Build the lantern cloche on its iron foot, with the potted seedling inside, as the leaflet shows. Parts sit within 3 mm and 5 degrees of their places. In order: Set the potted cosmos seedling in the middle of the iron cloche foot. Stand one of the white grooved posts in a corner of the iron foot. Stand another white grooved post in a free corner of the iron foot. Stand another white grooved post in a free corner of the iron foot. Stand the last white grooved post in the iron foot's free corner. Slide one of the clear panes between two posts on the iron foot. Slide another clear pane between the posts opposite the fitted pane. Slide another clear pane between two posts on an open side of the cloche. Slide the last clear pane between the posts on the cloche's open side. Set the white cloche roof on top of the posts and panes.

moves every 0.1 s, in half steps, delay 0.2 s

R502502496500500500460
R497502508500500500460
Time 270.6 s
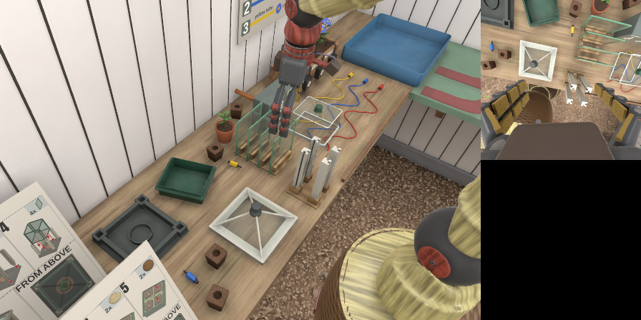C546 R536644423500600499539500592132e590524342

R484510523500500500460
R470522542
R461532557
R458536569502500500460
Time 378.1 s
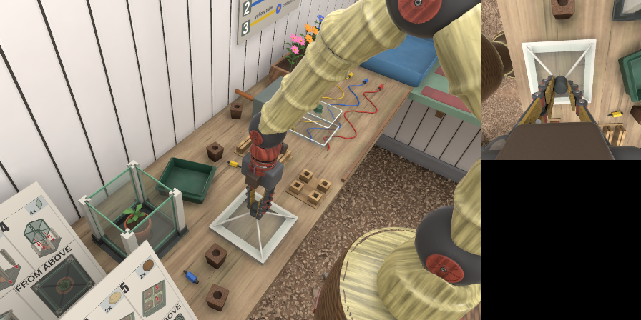C546 R521700396500600500421500561026e567540356

R502444498
R502434498
R498430504
R491428509
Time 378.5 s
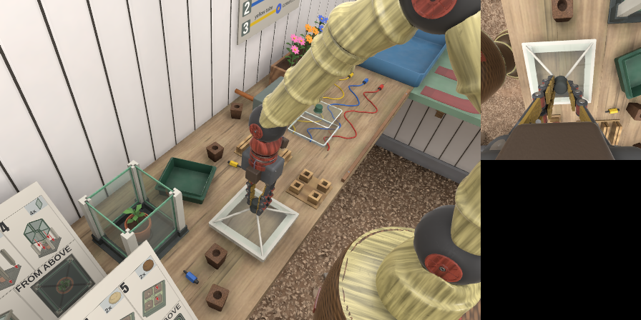C546 R521696396500600500421500561026e571537353

R481422514
R468412517
R460406517
R455406514
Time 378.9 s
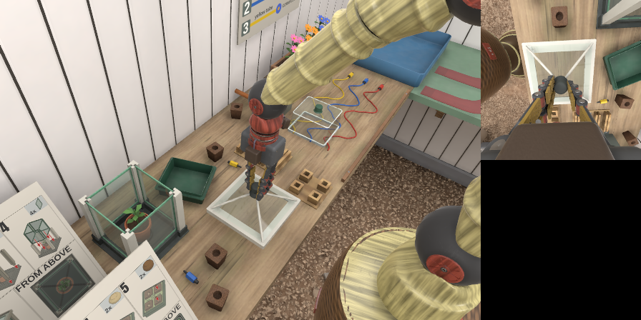C546 R519678398500600500421500561026e577532347

R447410512
R437418507
R424432496
R413444487
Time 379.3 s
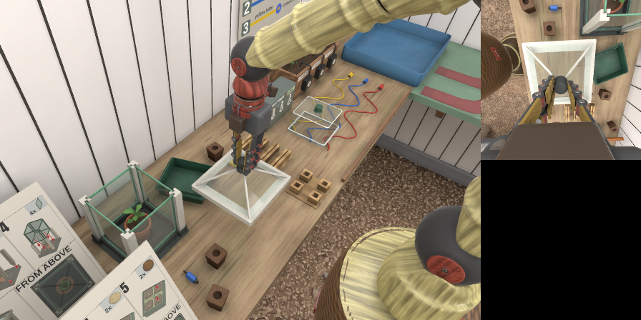C546 R509659401500600500421500561026e580528343

R407462478500502502500
R404476472
R402488466
R405496464
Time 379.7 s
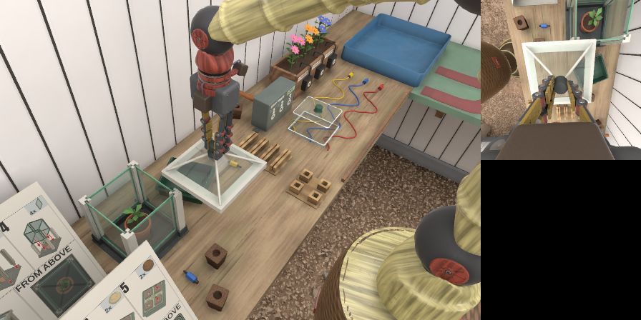C546 R493647400501600500421501561026e573528344

R407504462
R413508465
R426514470
R444522477
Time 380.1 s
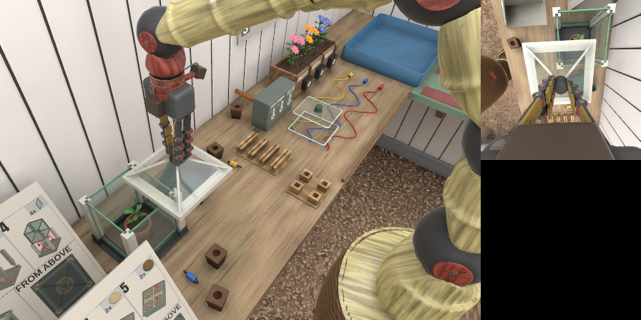C546 R469646392501600500421501562026e561532346

R467526485
R486524495
R500512500
R504504500
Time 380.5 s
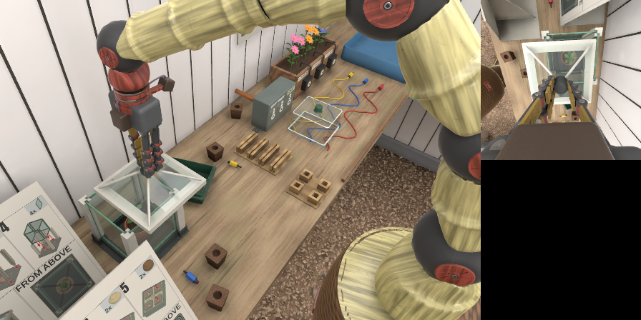C546 R455651387501600500421501562026e551537346

hold
hold
R484500499
R468504497
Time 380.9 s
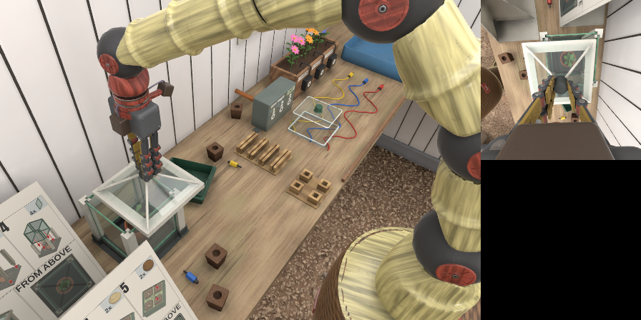C546 R455652387500600500421500562026e550537347

R462506495
R466506495
R472502496
R480502496
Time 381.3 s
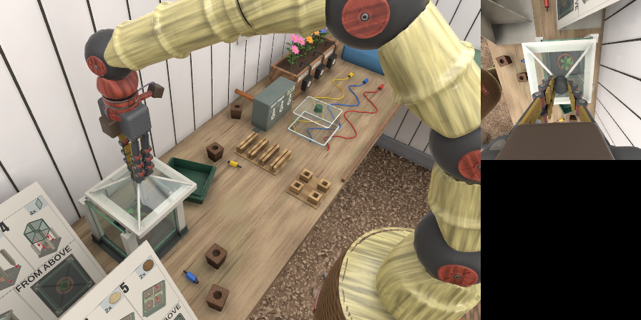C546 R449654386501600500421501561026e545540348

R488500497
R494504498
R498504500
R500506500
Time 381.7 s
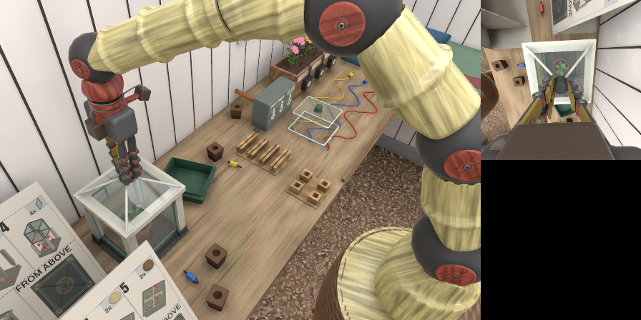C546 R443655386500600500421500562026e541542348

R502508502
R504510502
R504512500
R502510500
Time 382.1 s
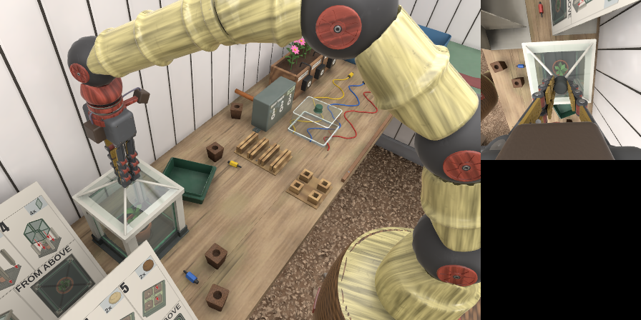C546 R443656386500600500421500561026e540543348

R502506500
hold
hold
R504502500500500500524
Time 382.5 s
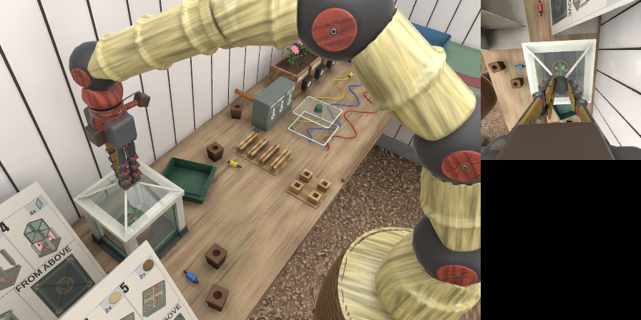C546 R443658386500600500421500561026e539544348

hold
hold
hold
hold
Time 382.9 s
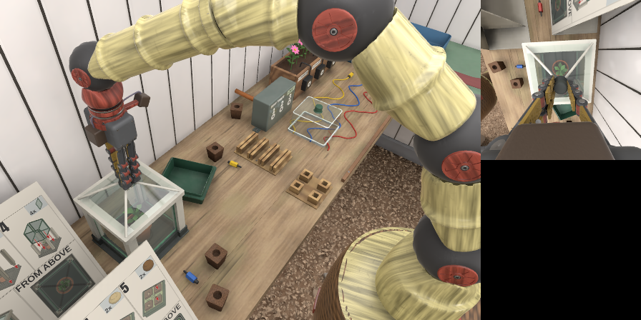C546 R443658386500600500421500561026e539544349

hold
hold
hold
hold
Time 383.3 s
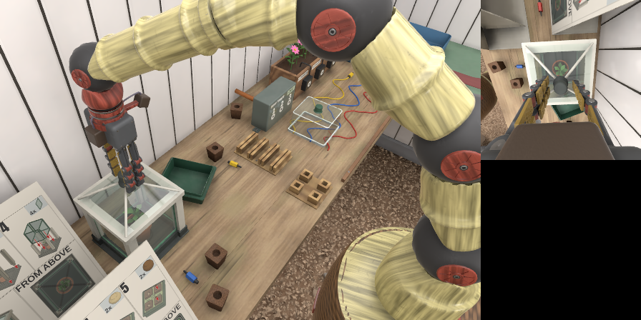C546 R443659386500600500421500561050e539544349

hold
R504482500
R504462500500500500540
R504442500
R506436500
R514426499
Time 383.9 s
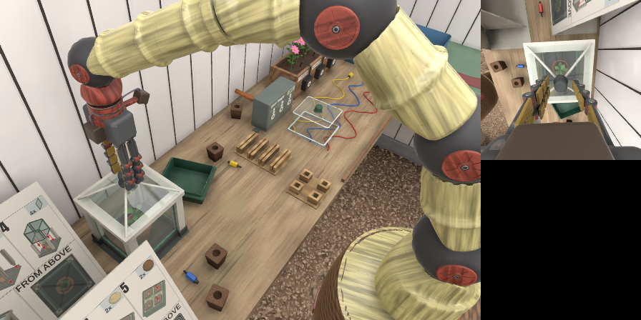C546 R443657386500600500421500561050e541543348

R522422498
R524424498
R516432499
R500452500
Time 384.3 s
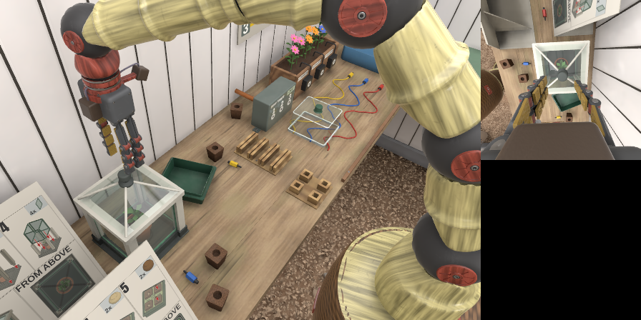C546 R445640385500600500421500561063e546538346

R484474503
R480500502
R488514503
R498512502
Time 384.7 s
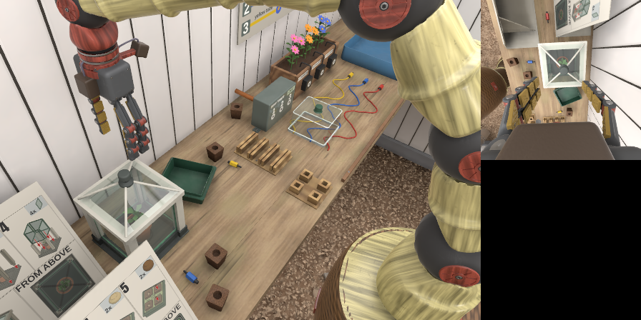C546 R445629385500600500421500561090e548536346

hold
hold
hold
hold
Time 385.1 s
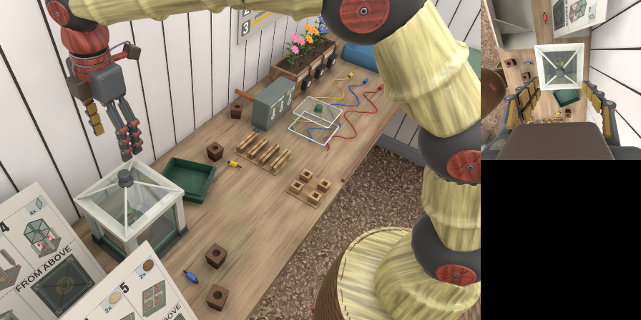C546 R442632386500600500421501561090e546537346

hold
hold
hold
hold
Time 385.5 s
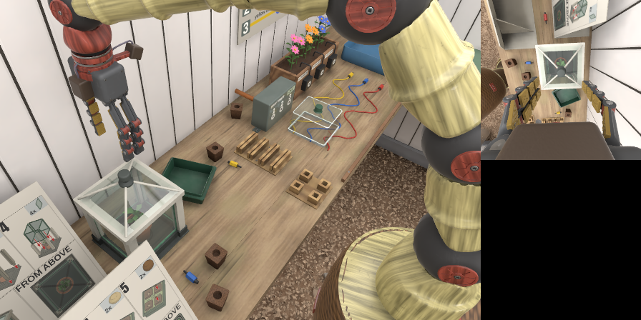C546 R443631386500600500421500561090e546537346

hold
hold
hold
hold
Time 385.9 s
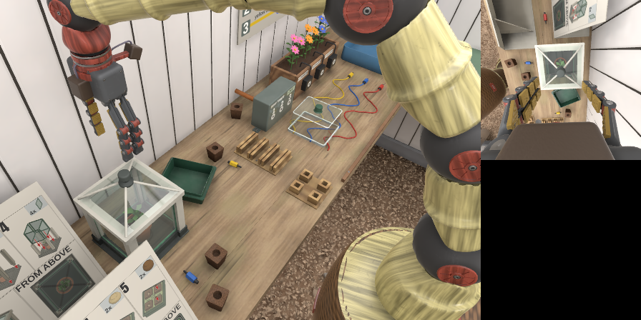C546 R443631386500600500421500561090e546537346

hold
hold
hold
hold
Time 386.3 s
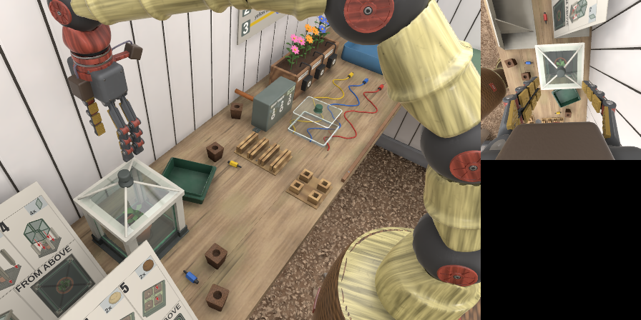C546 R443631386500600500421500561090e546537346

hold
hold
hold
hold
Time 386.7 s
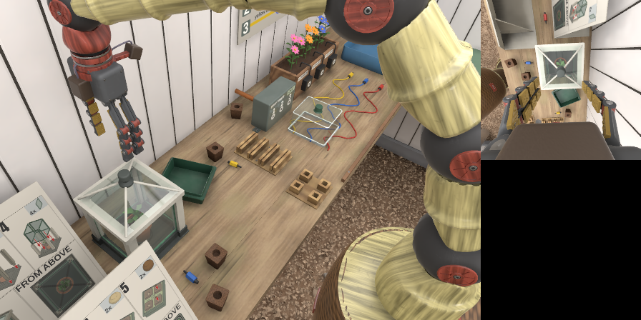C546 R443631386500600500421500561090e546537346

done
